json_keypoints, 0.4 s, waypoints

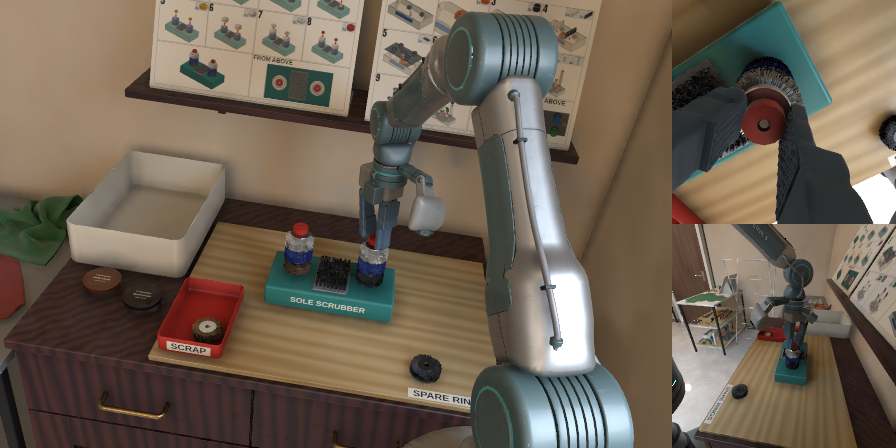R 613 121 173, -3 -4 -100, -80 -60 5, 27. Camera -409 270 855, 84 -5 -54, 1 -99 11
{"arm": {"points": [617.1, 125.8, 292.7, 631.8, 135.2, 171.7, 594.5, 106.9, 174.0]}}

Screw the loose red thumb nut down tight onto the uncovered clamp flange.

{"arm": {"points": [617.3, 131.3, 292.2, 621.3, 130.6, 171.9, 602.0, 135.7, 172.9]}}
